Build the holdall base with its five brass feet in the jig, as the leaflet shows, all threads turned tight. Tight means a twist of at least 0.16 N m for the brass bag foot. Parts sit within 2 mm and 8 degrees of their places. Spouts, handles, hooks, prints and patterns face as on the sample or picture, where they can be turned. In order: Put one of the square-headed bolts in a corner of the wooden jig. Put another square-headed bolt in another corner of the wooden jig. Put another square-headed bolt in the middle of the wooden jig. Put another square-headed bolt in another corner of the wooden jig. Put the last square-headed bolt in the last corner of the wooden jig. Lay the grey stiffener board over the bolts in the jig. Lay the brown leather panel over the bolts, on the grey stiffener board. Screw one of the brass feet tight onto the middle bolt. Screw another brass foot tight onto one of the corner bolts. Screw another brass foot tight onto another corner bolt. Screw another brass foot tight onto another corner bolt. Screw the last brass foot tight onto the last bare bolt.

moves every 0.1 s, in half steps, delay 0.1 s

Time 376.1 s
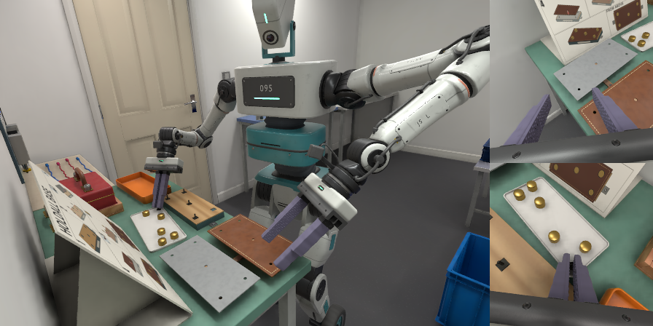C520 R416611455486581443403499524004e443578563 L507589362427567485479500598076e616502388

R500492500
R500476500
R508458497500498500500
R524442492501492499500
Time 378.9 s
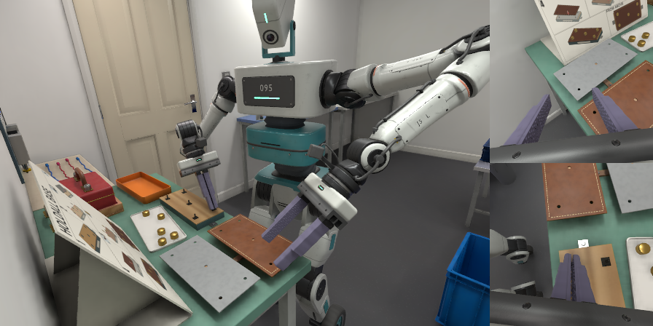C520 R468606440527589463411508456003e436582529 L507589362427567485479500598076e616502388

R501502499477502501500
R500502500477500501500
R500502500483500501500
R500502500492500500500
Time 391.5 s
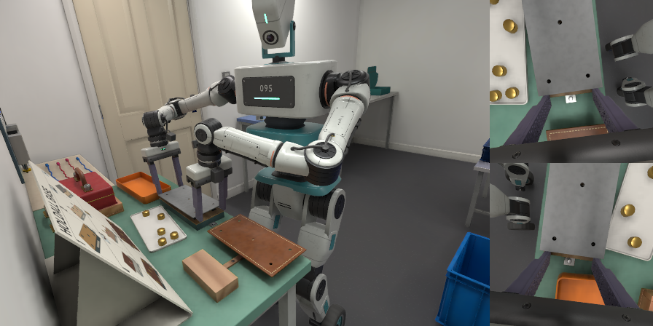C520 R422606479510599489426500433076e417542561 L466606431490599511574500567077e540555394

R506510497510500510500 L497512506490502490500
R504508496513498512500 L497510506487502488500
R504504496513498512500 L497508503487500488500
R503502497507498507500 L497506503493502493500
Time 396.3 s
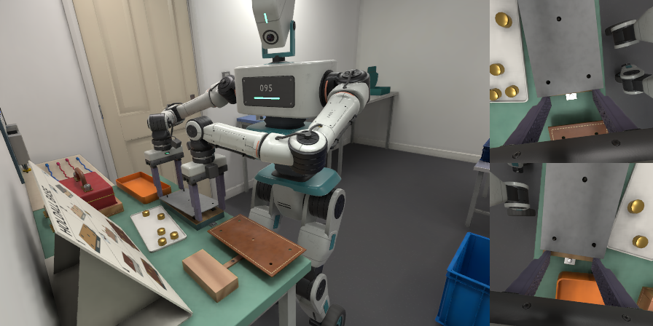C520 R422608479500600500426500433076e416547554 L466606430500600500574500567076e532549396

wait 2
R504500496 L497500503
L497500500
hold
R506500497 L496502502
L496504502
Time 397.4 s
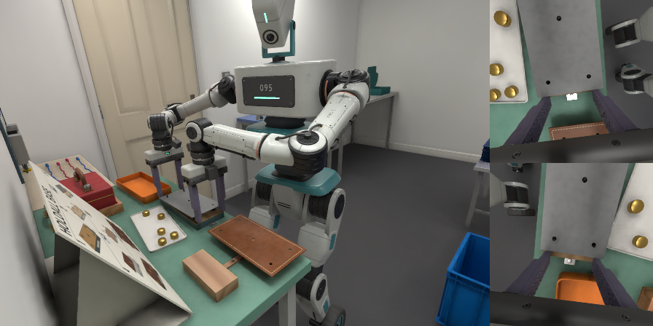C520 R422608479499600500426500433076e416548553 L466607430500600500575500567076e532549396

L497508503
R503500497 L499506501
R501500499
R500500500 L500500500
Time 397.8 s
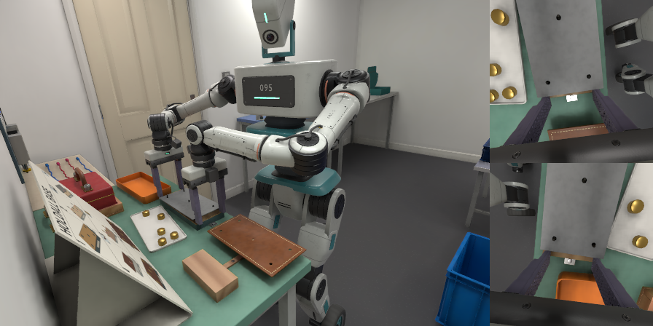C520 R422608479500600500426500433076e416548553 L466608430500600500574500567076e533549396

R500500503 L501500499
hold
R499500501
hold
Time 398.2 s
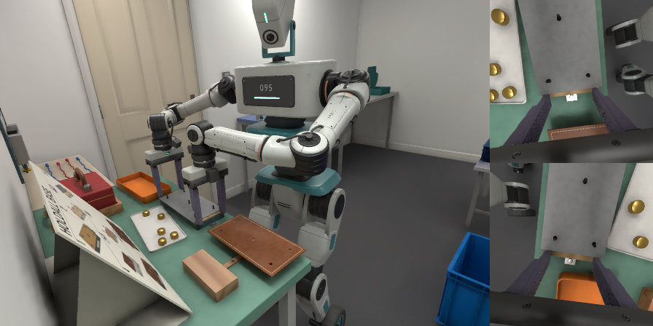C520 R423608479500600499427500432076e416547554 L466608430499600500575500567076e533550396

hold
R499488501 L501486499
R499474501 L504470496
R505458494 L515456484501500501500
R518450481499500499500 L529452469e530460462
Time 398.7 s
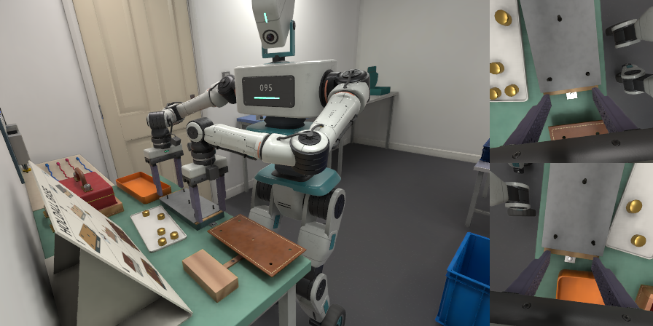C520 R422606479500600499427500432076e416546554 L467605429499600500574501567076e533548395

R540466458496500496500 L546470450504500504500e556468451
R556490440494500495500 L562492437507500504500
R564502431494502495500e496526431 L568504430507500504500
R566504433494502495500e498516429 L567504428506500505500
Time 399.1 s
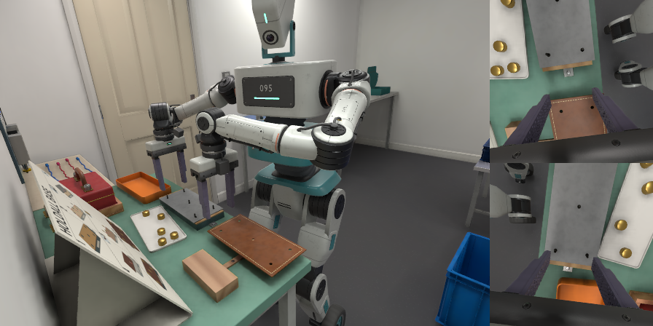C520 R430599471502600496426499432076e414550545 L476599419497600503575500567076e545543386

R564502434494500495500e502518428 L567504431507502504500
R564504434493500493500 L567504431507502504500
R564504431493500493500e508514430 L568504430506500505500
R564502431493500493500e508502430 L568502430506500505500
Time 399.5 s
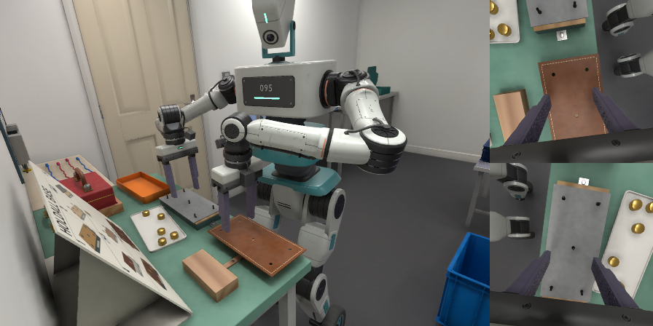C520 R444600456507599492426500433076e415554529 L491600404493599508575500566076e567544379

R564502431493500493500 L568504430507500504500
R563504433493500493500 L567504428507500504500
R563504433493502493500 L567504428506500505500
R564502434493502493500 L567502431504500504500e573496513
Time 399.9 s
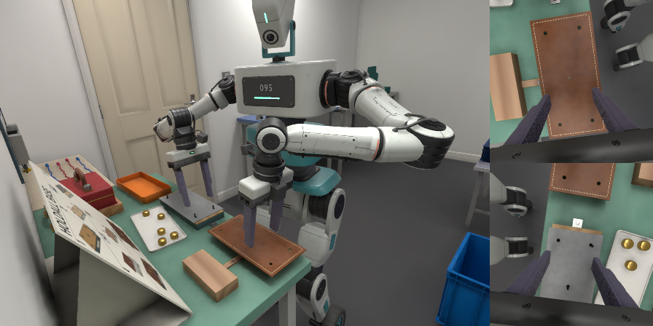C520 R458600441511599487426500433076e418556514 L505600388488598513575500566076e588542378

R560502439493500496500 L564502434504500504500
R552502445493500496500 L557504439504500504500
R537502458 L542502455504500504500
R525502474497500497500 L527500471
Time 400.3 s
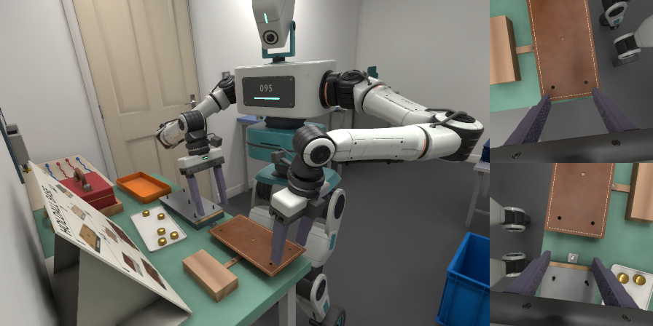C520 R470601427515597483425500433076e424559500 L519601374484597517575500566076e602540381

R511500488 L514500485
R503500497
hold
hold
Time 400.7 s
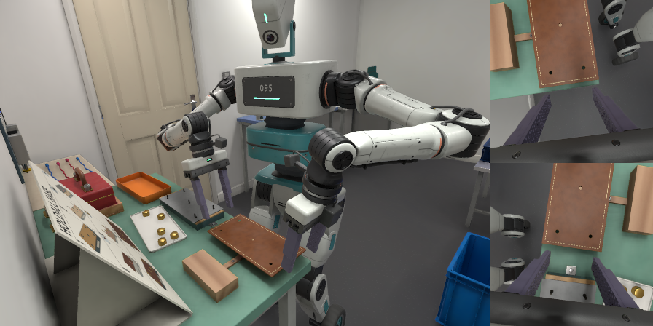C520 R474601424516597482425500434076e426559497 L523601369483597518575500566076e605539382

R501510499 L497510503
R503520497 L494520503
R504526496 L493528504
R506528497 L493530504
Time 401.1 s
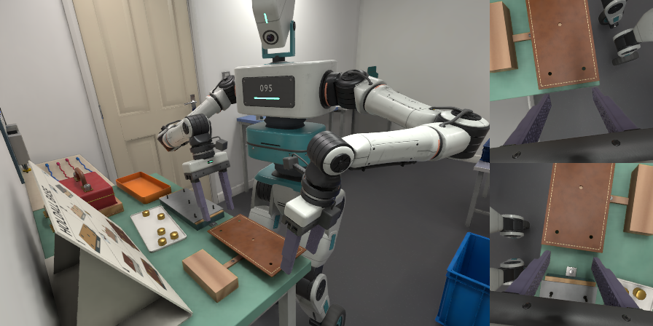C520 R474603424516597482425500434076e426560497 L522603370484597518575500566076e604540382

R506528497 L493528504
R504524496 L494524503
R504512496 L496514504501502499500
R504502496 L496504504
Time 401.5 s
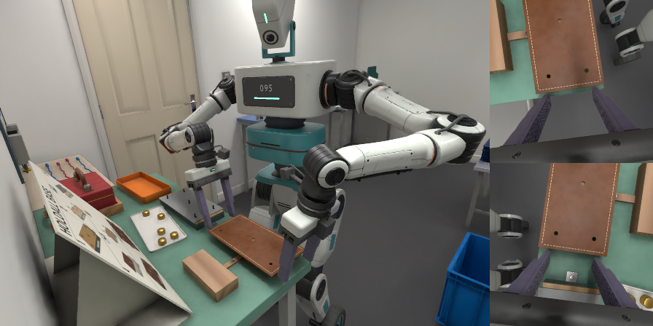C520 R475609423516597482425500433076e427562498 L521609371484597518575500566076e603542382

R504500496 L496500504500500500500
R504500496 L496500504
R504500496 L496500504
R505500494 L495498506
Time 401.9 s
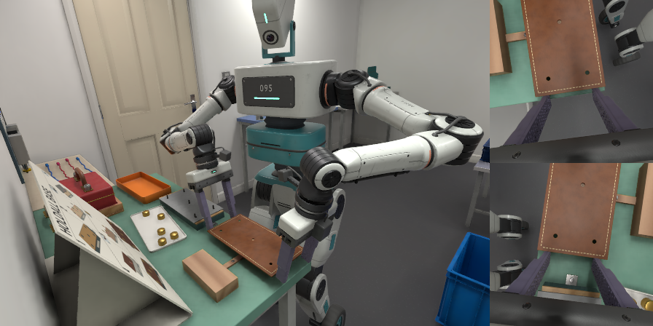C520 R476610422516597482425500434076e428563497 L520610372484597518575500566076e602543382

R505498494499498499500
hold
hold
L497500503
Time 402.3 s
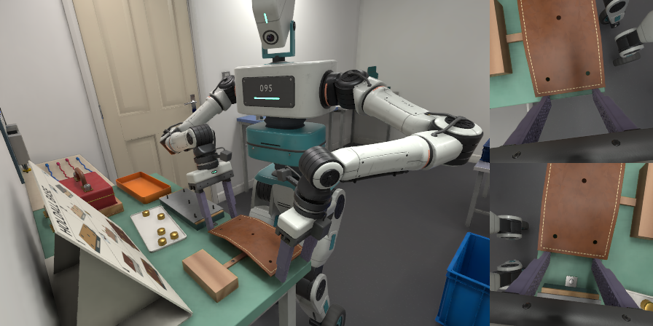C520 R476610421516597482425500433076e428562496 L520609372485597518575500566076e602543382

hold
R500490500 L496490504
R497474503 L495474506
R482464519 L479464522
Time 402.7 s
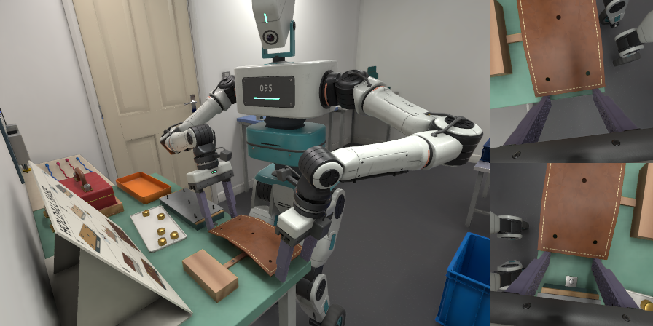C520 R476609421516597482425500433076e428562496 L519609372485597518575500566076e602543382

R462464541 L459462547
R443474561 L438472566
R432488573 L429486576
R429498579 L426496582
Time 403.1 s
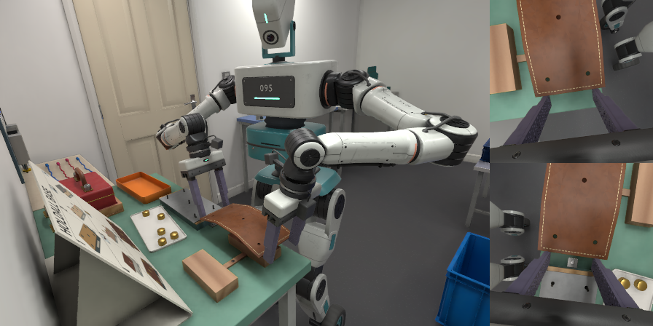C520 R469602429516597481426499433076e422559504 L512602380484597518575500566077e596543380

R428500580 L426500582
R426500579 L425500580
R426500579 L425498580
R429500579 L426498582
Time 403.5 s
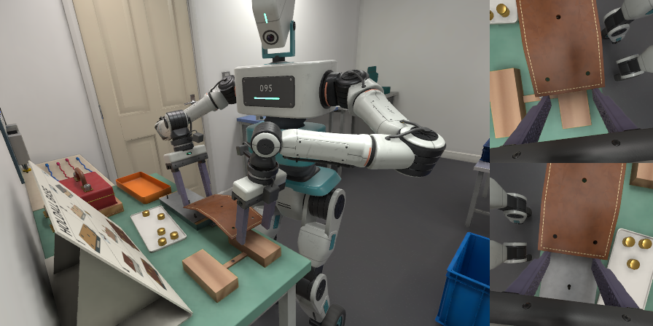C520 R453602447516597481426500433076e415555527 L496602398485597518575500566077e581547379

R428500580 L428500580
R428500580 L428500580
R426500579 L426498579
R430502574 L429500576
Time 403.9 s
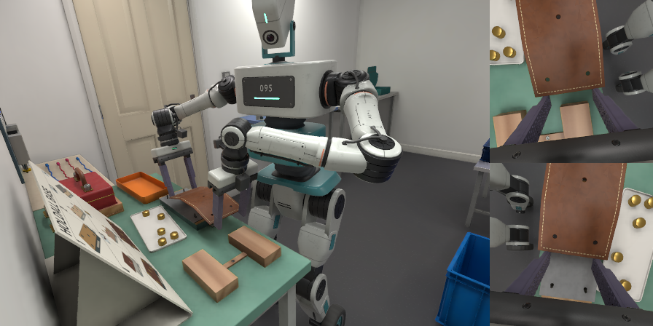C520 R437602464516597482426500433076e414546550 L480602415485597518575499566077e562550382

R434504570 L436504569
R455512551 L455512551
R477524525 L477524525
R495524506 L493524507
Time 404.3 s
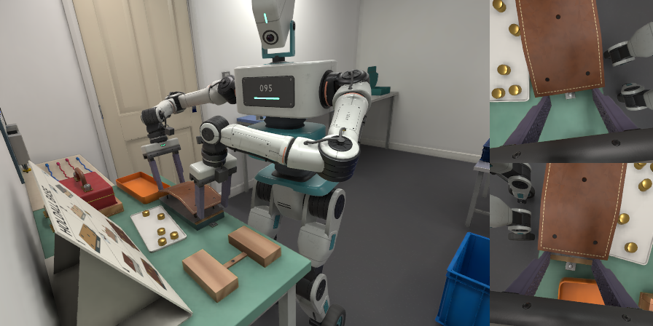C520 R424603479516597482426500433076e418535566 L467603430485597518575499566077e546551388

R500514500 L499514501
hold
R501502499 L500502500
hold
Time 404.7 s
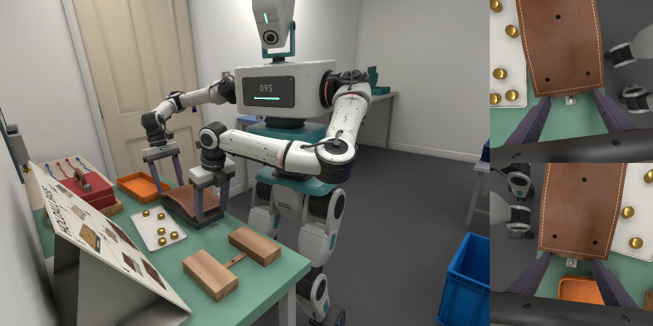C520 R423607480516597482426500433076e418535567 L466606431485597518575500566077e545552389

hold
hold
R500500497 L499498499
R498500493 L497498494
hold
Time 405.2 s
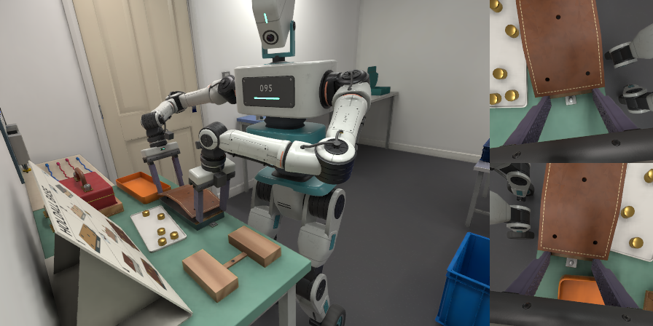C520 R423607479516597482426500433076e418535566 L466606431484597518575500566077e545552389

L499500499
R501498499
hold
hold
R501500499
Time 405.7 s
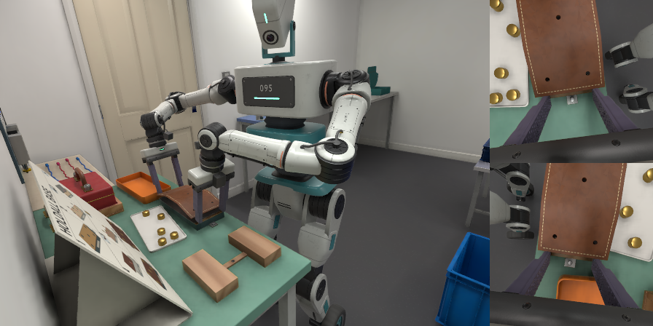C520 R423607479516597482426500433076e418536566 L466606430484597518575500566077e545552389

L500500497
R500504500 L500504497
R500506500 L501506499
R501506501 L500508500
R503506500 L500508500
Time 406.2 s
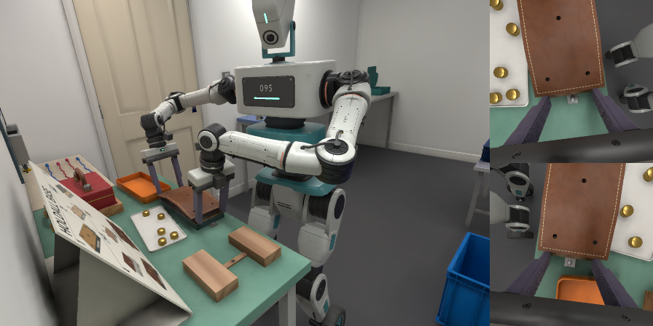C520 R422608479516597482426500433076e418536566 L466607430484597519575500566077e546553389

R503506500 L500508500
R501504499 L500506500
hold
R500502500 L501504499
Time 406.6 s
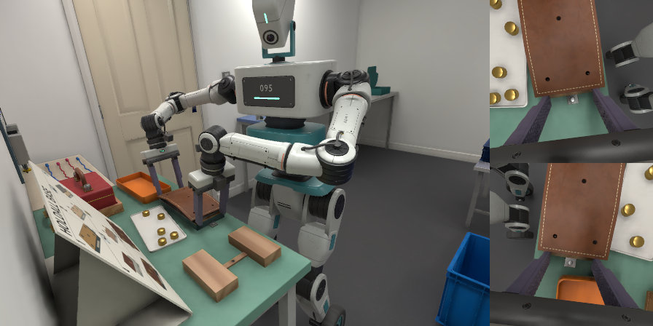C520 R422609479516597482425500433076e418536566 L466608430484597518576500565076e546553389

L503504497
R499502501
hold
L501502499
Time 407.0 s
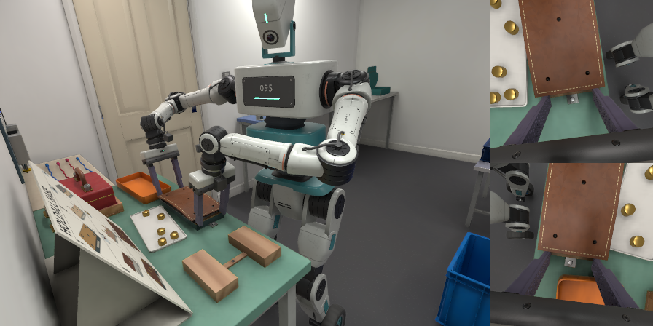C520 R422609479516597482426500433076e418536566 L466609429484597519576500565076e546553389

hold
hold
L501502499
hold
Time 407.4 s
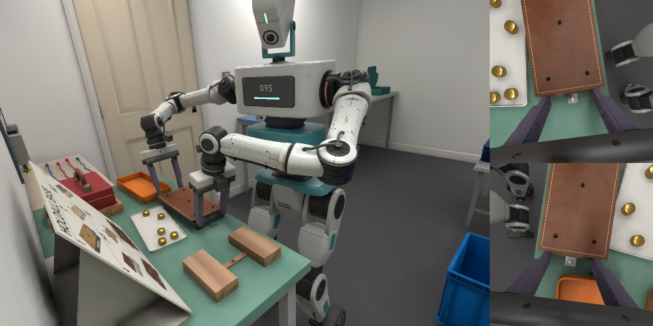C520 R422609480516597482426500433076e418535566 L466609429484597519576500565076e546553389

hold
L500502497
L498502496
L497502494
R501502499500502500500
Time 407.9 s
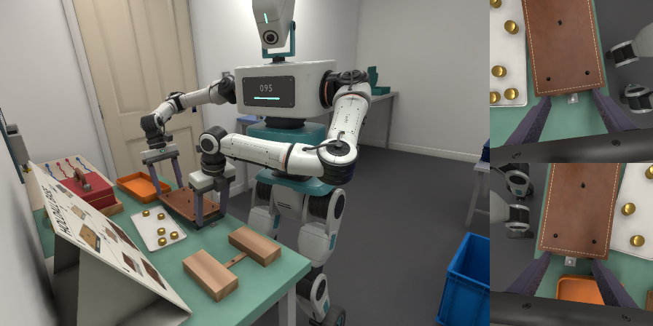C520 R422609480516597482426500433076e418536566 L466609429484597519576500565076e546553389

L496502496
hold
hold
L500502500
L503502503
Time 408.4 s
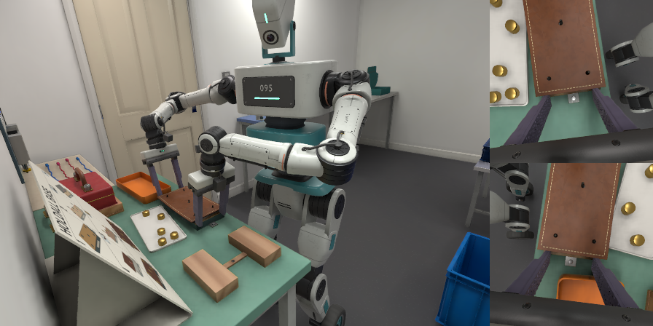C520 R422609480516597482425500434076e418536566 L466609429484597519576500565076e546553389

L504502504
L506502505
hold
hold
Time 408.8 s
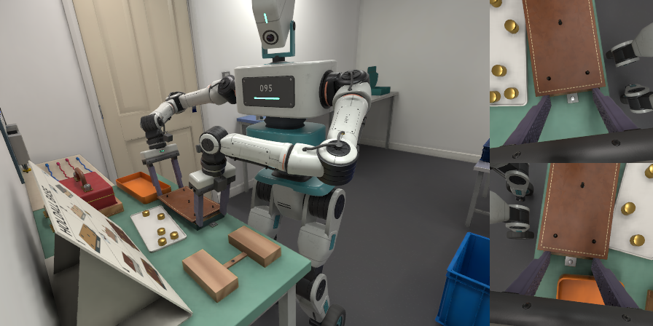C520 R422609480516597482425500434076e418536566 L467609429484597518575500566077e547553389

hold
R501488499497496500460
R501472496499492501460
R502460480502488507460
